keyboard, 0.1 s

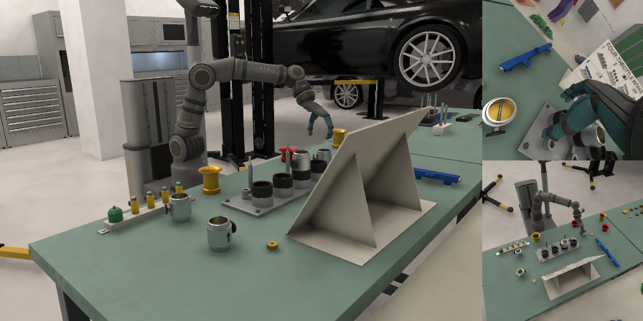R 255 276 1250, -1 100 0, 66 1 -75, 65, tips 13 1 105, 17 78 105, 3 78 106. Base. Camera 419, -1 28 96, 100 4 0

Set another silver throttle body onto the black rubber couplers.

> d7 f10 w16 e1 x1
